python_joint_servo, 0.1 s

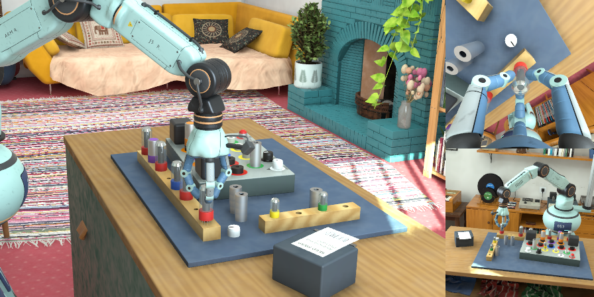R joints 48 51 66 4 60 115, 425 -474 105, 0 -1 -100, -97 -26 0, 23, tips 0 -17 146, 17 10 145, -19 11 146. Torso joints 311. Base. Camera -61 -1744 646, 36 88 -31, 93 -37 1
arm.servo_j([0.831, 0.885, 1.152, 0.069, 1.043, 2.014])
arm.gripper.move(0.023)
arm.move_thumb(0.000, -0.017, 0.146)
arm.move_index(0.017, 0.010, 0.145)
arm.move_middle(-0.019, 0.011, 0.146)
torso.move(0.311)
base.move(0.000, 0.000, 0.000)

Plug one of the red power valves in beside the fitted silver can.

arm.servo_j([0.815, 0.839, 1.151, 0.065, 1.087, 2.034])
arm.gripper.move(0.008)
arm.move_thumb(0.000, 0.004, 0.134)
arm.move_index(-0.008, -0.004, 0.129)
arm.move_middle(0.008, -0.005, 0.129)
